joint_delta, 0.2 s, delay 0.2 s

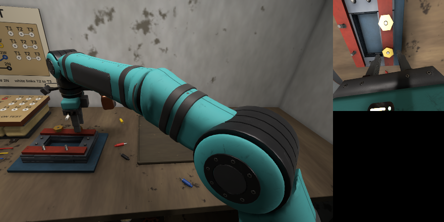R joints -57 32 61 0 87 128, 553 762 87, 0 0 -100, 94 33 0, 44. Camera 53 405 465, 87 6 -48, 11 -99 7

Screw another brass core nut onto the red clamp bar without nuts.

R548455552501492274500
